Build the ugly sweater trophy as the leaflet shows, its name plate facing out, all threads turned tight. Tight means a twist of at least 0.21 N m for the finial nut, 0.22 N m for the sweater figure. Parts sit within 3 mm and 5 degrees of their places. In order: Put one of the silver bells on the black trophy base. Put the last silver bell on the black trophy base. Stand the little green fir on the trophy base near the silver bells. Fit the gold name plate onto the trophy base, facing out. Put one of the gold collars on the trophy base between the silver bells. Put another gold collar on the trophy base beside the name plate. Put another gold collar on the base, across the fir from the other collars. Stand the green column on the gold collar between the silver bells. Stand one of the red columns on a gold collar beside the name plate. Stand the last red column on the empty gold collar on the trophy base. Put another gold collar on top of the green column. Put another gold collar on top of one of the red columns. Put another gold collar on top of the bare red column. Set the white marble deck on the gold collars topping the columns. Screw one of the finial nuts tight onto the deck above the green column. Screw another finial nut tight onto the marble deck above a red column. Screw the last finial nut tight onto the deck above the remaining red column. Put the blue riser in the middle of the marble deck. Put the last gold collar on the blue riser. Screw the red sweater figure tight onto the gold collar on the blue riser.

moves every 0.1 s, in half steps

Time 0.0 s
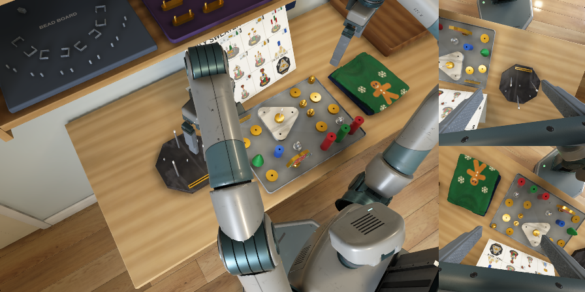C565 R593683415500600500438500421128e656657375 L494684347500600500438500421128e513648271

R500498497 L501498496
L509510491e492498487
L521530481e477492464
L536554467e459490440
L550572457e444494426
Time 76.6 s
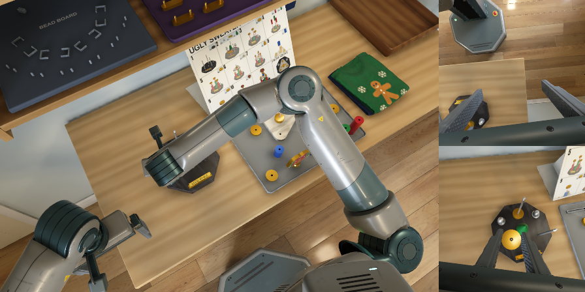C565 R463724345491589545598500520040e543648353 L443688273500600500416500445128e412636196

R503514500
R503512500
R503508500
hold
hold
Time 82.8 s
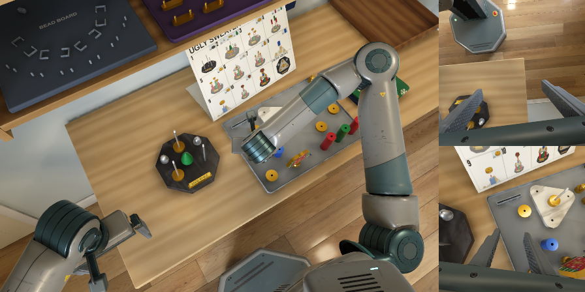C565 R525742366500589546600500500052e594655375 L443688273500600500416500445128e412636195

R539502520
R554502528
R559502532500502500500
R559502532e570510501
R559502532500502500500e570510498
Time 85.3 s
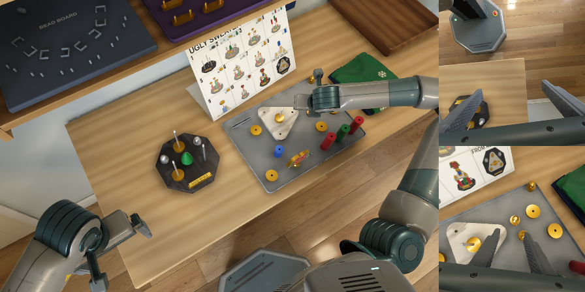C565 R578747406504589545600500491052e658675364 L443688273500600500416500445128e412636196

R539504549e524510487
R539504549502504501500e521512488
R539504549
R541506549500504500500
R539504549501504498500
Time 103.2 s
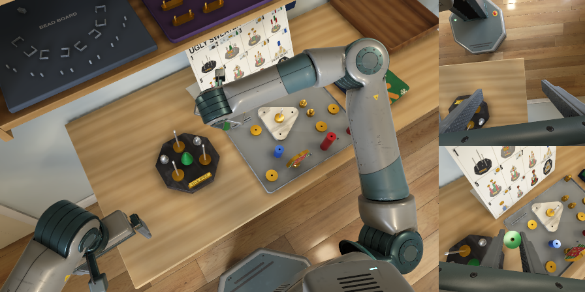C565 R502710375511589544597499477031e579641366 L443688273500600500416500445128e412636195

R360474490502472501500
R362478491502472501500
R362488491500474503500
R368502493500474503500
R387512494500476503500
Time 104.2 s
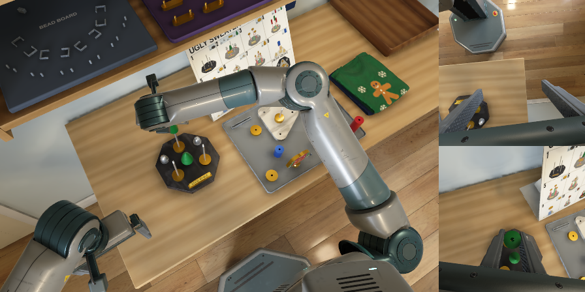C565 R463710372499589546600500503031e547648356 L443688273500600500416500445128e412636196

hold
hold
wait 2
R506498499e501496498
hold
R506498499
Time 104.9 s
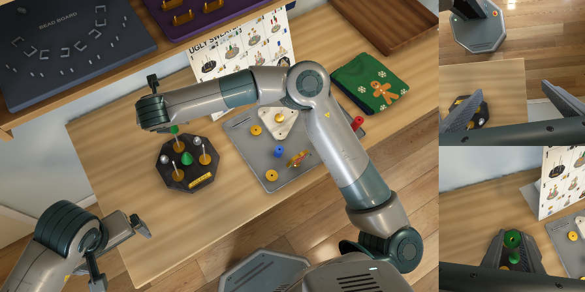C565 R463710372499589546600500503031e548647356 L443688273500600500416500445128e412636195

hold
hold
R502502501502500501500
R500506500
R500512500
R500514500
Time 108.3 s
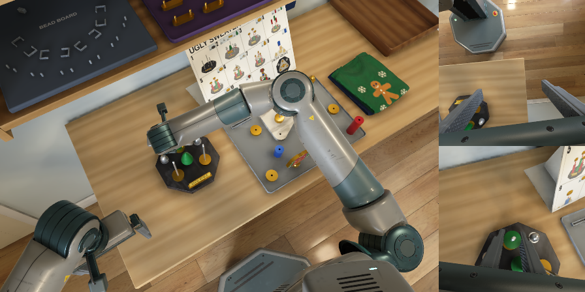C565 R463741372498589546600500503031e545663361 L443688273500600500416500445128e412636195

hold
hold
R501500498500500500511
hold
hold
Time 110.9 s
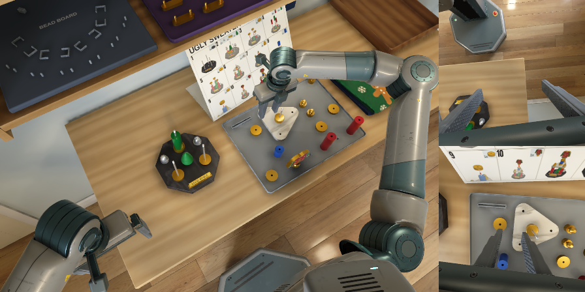C565 R544737391498600501589501545042e629670377 L443688273500600500416500445128e412636195

R628502446483482490500e594512471
R630502445482482487500
R630502445482482487500
R630502445482482487500
R628500446484482488500
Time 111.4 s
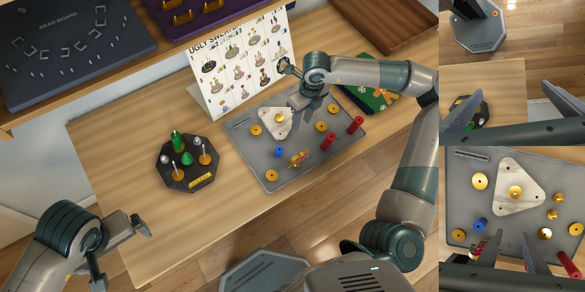C565 R571738380507599489582501557042e650675369 L443688273500600500416500445128e412636195

R626500447485482487500
R615500451486484488500
R595500459488488489500
R567500471491492491500
R536500484
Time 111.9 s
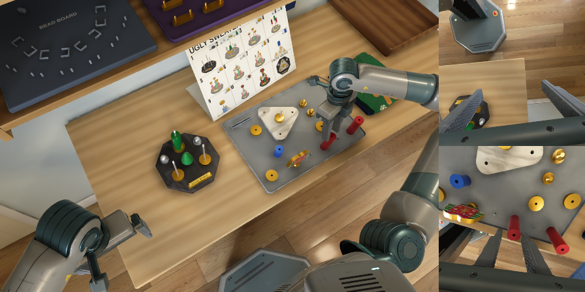C565 R594738371515597481576501566042e665681361 L443688273500600500416500445128e412636196

hold
hold
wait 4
R500498497
hold
hold
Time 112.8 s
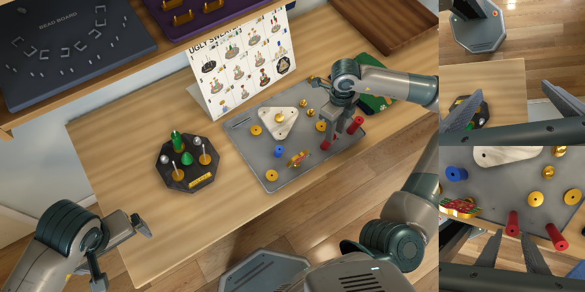C565 R596738370517597480575501566042e666681360 L443688273500600500416500445128e412636196

R500520497
R500544497e499506502
R500564497500498500500
R498572499
R498572499
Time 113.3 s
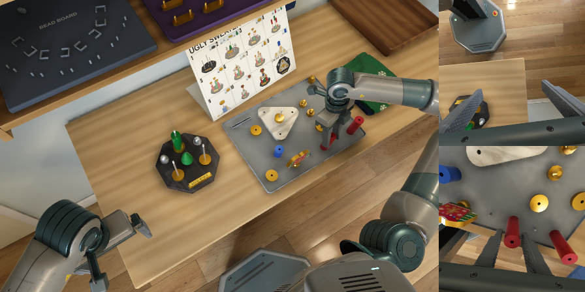C565 R595749370517597480575501567042e666683361 L443688273500600500416500445128e412636196

R500568497
R500554497
R500542497
R501524498
R501510498
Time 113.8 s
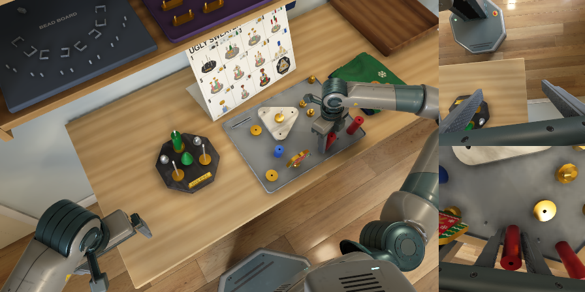C565 R595759370517597480575501567042e666687361 L443688273500600500416500445128e412636196

R501502498
hold
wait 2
R500498497501500498460
R500498497501500498460
R500498497500500500467
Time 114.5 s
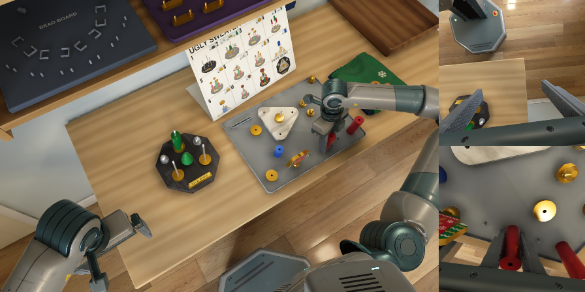C565 R595759370517597481575500567030e666687361 L443688273500600500416500445128e412636196

hold
R501486498
R501464498
R500442500502494501500
R501426498500484500500
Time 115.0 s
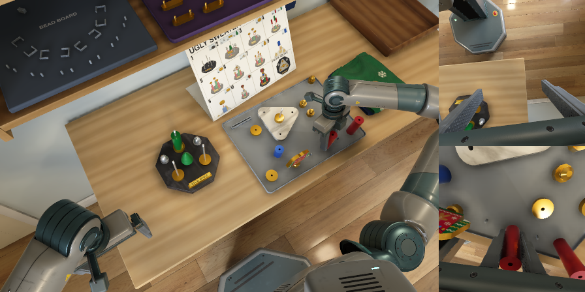C565 R595755370517597481574501567030e666686361 L443688273500600500416500445128e412636196

R488414496500472500500e478462511
R467408491501458498500
R436414487501450498500
R407434479500448497500
R388454475498450499500
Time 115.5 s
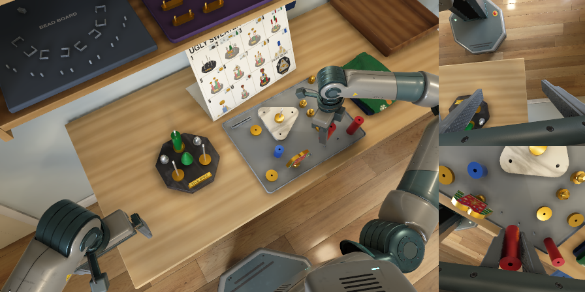C565 R587738369522597487552500586030e656676366 L443688273500600500416500445128e412636196

R378466472500452500500e370448553
R375470473499452502500e366450545
R375470473499452502500
R373470472499452502500
R373470472499452502500
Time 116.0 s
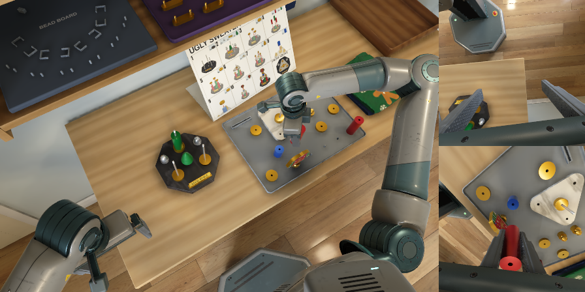C565 R563732364526596494522500598030e627666376 L443688273500600500416500445128e412636196

R375470473500452503500
R375470473500452503500e363464504
R375470473500452503500e367442487
R375470473500452500500e367444480
R375470473500452500500e370458477
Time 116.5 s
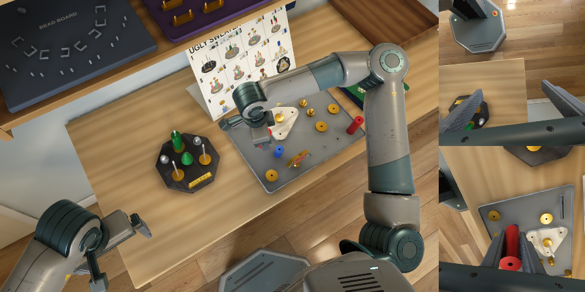C565 R533725358526597504482500598030e598656376 L443688273500600500416500445128e412636195

R375470473502452501500
R375470473500452503500e377480470
R375470473500452503500e384466457
R373472472500452503500e385466451
R372476473502450501500e385480451
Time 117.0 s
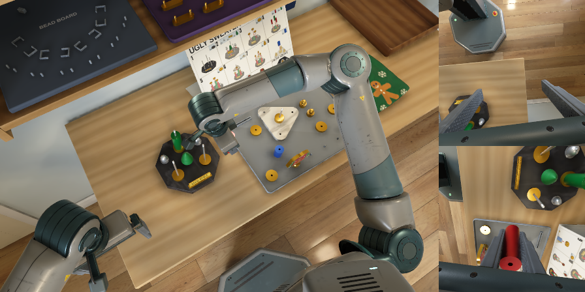C565 R505719352523597513449501586030e571649368 L443688273500600500416500445128e412636195

R372484473502450501500e387498452
R372492473499450502500e389510453
R372502473499452502500
R374508474500452503500
R387514476500456503500
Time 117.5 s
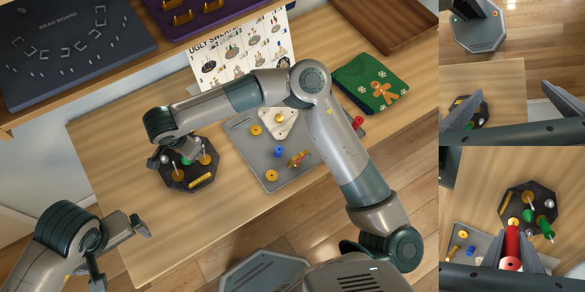C565 R477718347517597519422501562030e547651358 L443688273500600500416500445128e412636196

R406514480500464503500
R436512487500474503500
hold
hold
R501498498
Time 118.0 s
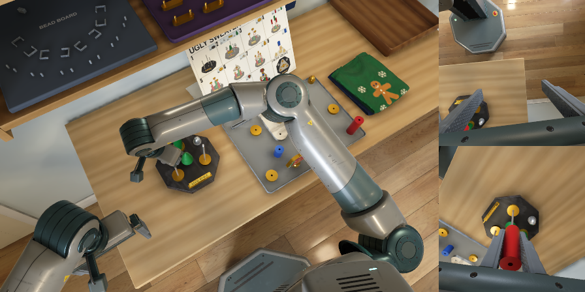C565 R464720344512597522412500547030e538654352 L443688273500600500416500445128e412636196

hold
hold
R504502501
R507506500
R509512501
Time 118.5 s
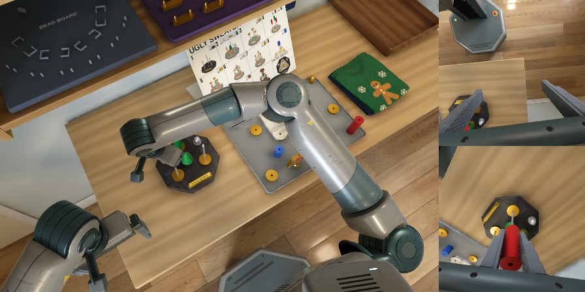C565 R464721344512597522412500547030e538654353 L443688273500600500416500445128e412636196

R507514500
R504514501
R503514500
R501514498
R503514500
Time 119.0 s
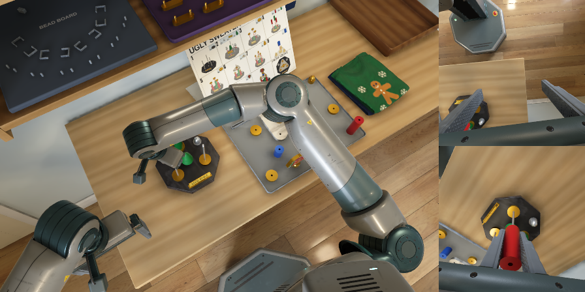C565 R464724344512597522412500547030e538656353 L443688273500600500416500445128e412636196

hold
R503504500
hold
hold
R504502501
R506500502
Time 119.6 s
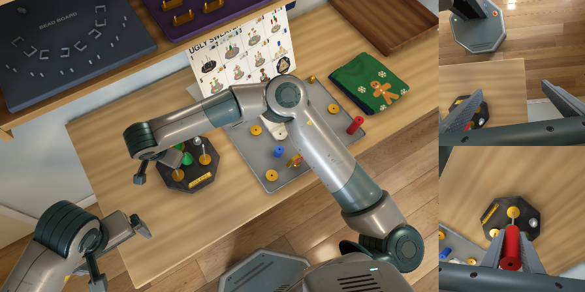C565 R464725344512597522412500547030e538656354 L443688273500600500416500445128e412636196

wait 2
R503498502
hold
R503498500
R503500500
hold
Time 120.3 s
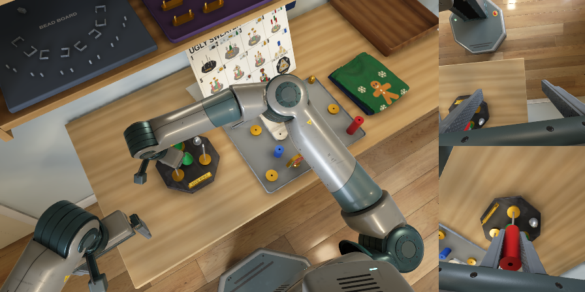C565 R464725344512597522412500547030e538657354 L443688273500600500416500445128e412636196

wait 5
R506498499
hold
hold
hold
R504522501
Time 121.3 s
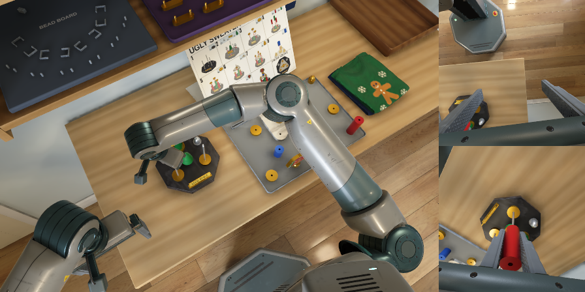C565 R464725344512597522412500547030e538657354 L443688273500600500416500445128e412636196

R504546501
R504572501
R504582501
R503586500
R504582498
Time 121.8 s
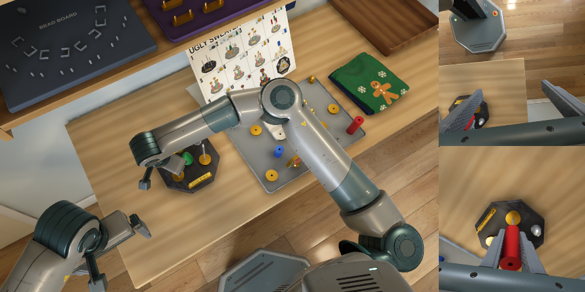C565 R464737344512597522412500547030e537664356 L443688273500600500416500445128e412636196

R503570500
R503554500
R503540500
R504528498
R503516500
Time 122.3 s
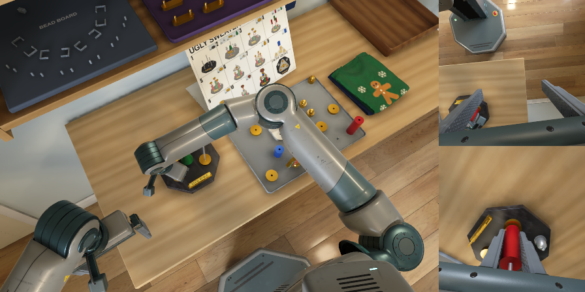C565 R464751344512597522412500547030e535671357 L443688273500600500416500445128e412636196

R503506500
hold
hold
hold
Re496486492
Re494464484
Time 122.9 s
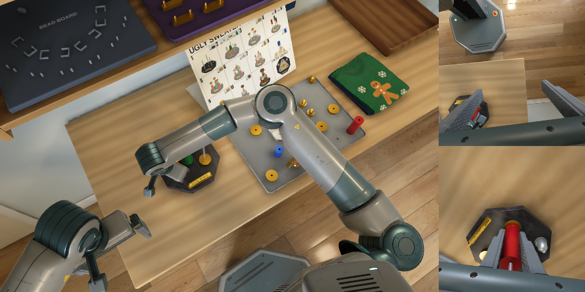C565 R464752344512597522412500547030e535671357 L443688273500600500416500445128e412636196

R503498500e492450477
Re494444474
hold
hold
hold
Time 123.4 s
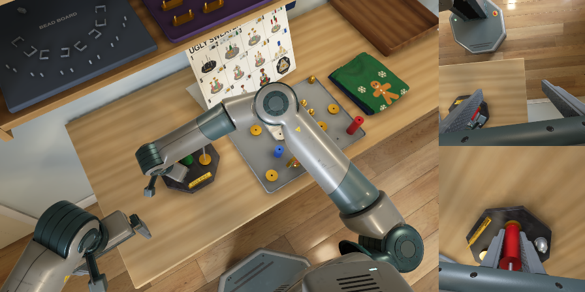C565 R464752344512597522412500547030e534662353 L443688273500600500416500445128e412636196

hold
hold
R503498500500500500512
hold
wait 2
R503486500
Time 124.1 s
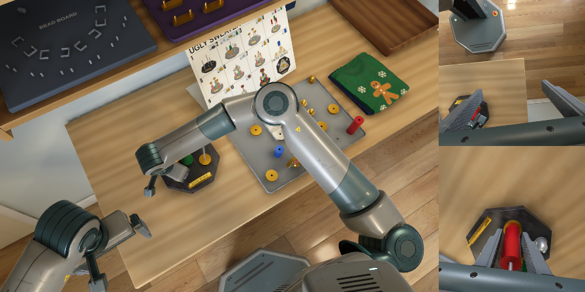C565 R464752344512597522412500547042e534662353 L443688273500600500416500445128e412636196

R503458500e503476492
R503428500
R503404500
R503390500499498502500
R504380498493496503500
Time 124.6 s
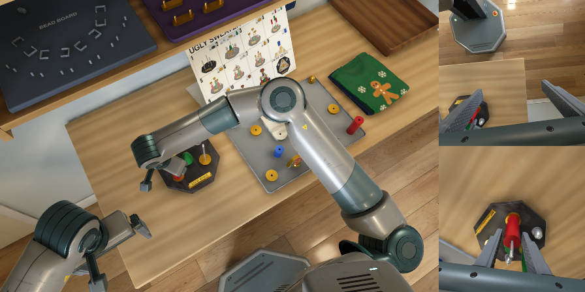C565 R464737344512597522412500547042e537653351 L443688273500600500416500445128e412636196

R519384501488492506500
R551402511485488507500
R585434521484486508500e606470555
R612468528483488507500e625486566
R626492530484488506500
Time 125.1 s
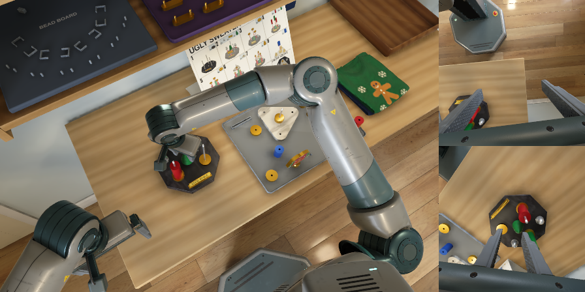C565 R476719347505599513408500540042e555645359 L443688273500600500416500445128e412636196

R631504533485490504500
R631508533485490504500
R631508533485490504500
R633508533485488504500e644530545
R633508533485488504500e644532535
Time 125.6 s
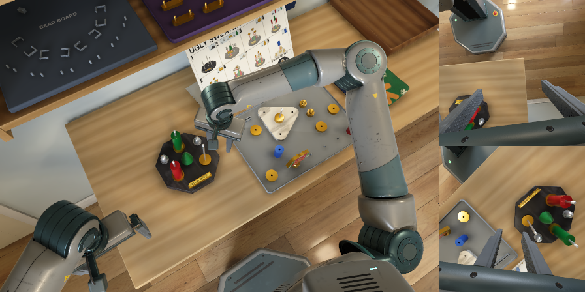C565 R503721354500600503405500532042e586649372 L443688273500600500416500445128e412636195

R633508533485488504500e644536525
R632508532483490503500e641544519
R632508532484490501500e640546510
R632508532484490501500e636548501
R632508532484490501500e634552494
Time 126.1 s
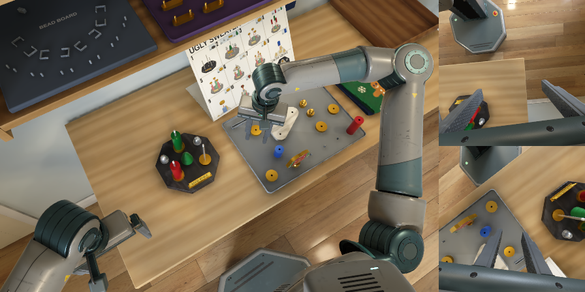C565 R531723361498600491403500524042e617658375 L443688273500600500416500445128e412636195

R632508532484488501500e630552486
R631506533484488501500e623548479
R632506532484488501500
R631506533486490502500
R632506532484490501500
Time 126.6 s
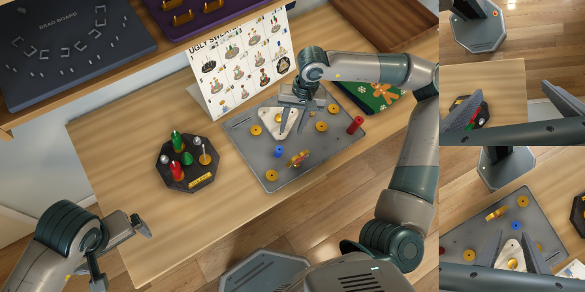C565 R559724369496598480401500516042e645669370 L443688273500600500416500445128e412636195

R632506532486490500500
R632506532486488500500e585542460
R632508532486488500500e576534458
R632512532486488500500
R629518532486490500500
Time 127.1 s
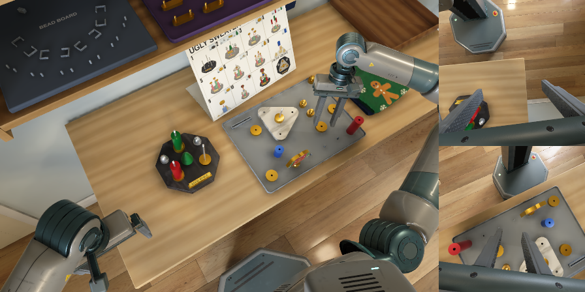C565 R584726375497595469400500509042e664678361 L443688273500600500416500445128e412636195

R629526532486490500500
R626534530484488498500
R623540530485488497500
R611542527487490498500
R593538521490492498500
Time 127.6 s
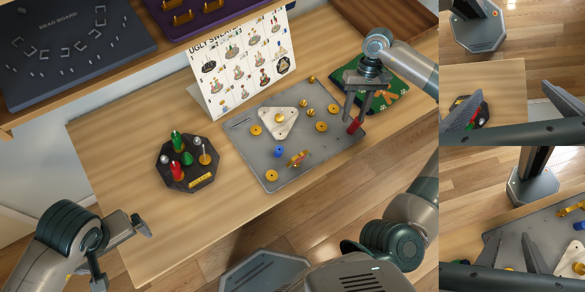C565 R613734383500590457400500500042e674686354 L443688273500600500416500445128e412636196

R566528515492494497500
R536514508497496498500
hold
hold
hold
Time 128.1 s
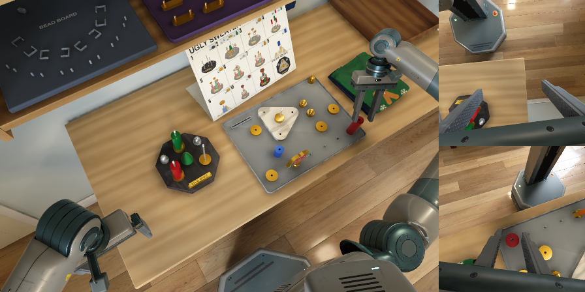C565 R622738385501589454400500497042e676688352 L443688273500600500416500445128e412636196

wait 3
R497498498
hold
R497498498
hold
hold
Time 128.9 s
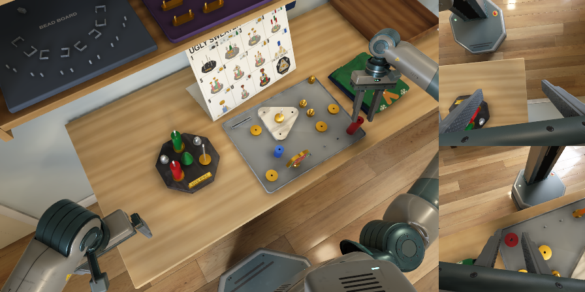C565 R621738385502589454400500497042e676688352 L443688273500600500416500445128e412636196

R500524497
R498550496
R500572497
R500576497
R500566497e498504499
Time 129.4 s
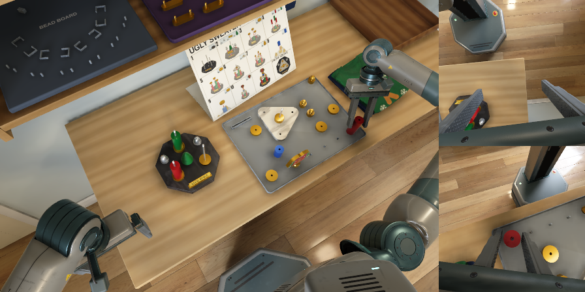C565 R621750385502589454400500497042e676690352 L443688273500600500416500445128e412636196

R500552497
R500530497
hold
hold
hold
hold
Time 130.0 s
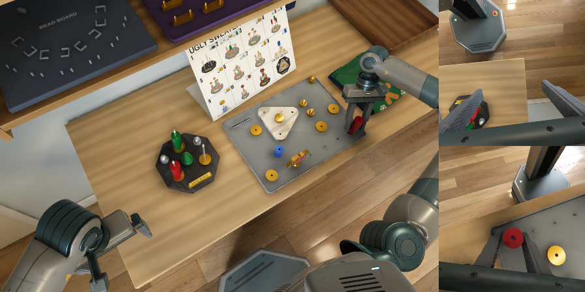C565 R621755385502589454400500497042e677691352 L443688273500600500416500445128e412636196

R500498497502500501460
R500498497502498501460
R500496497500498500470
R501496498500500500500
R500486500
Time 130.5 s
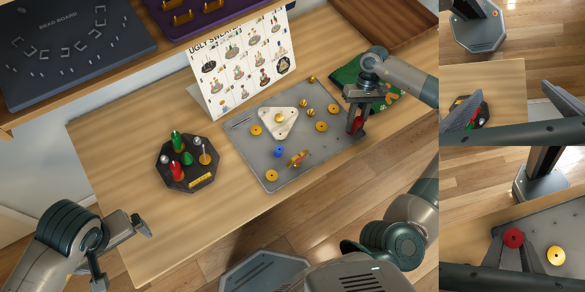C565 R621755385502589454400500497030e677691352 L443688273500600500416500445128e412636196

R498464499
R489448495500504500500
R470440491501510498500
R441446483501516498500
R406452478500522500500
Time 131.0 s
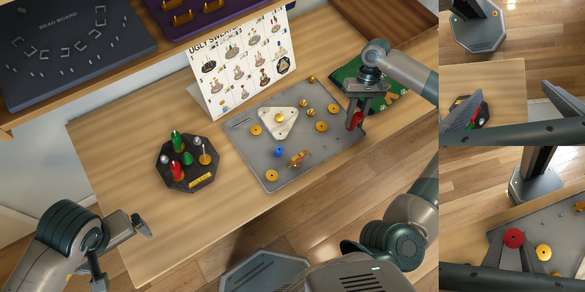C565 R615745383499589455400501503030e676689353 L443688273500600500416500445128e412636196

R381456470500526500500
R368458468499528502500
R367460467499528502500e452468537
R367460467499530502500
R365458469499530502500
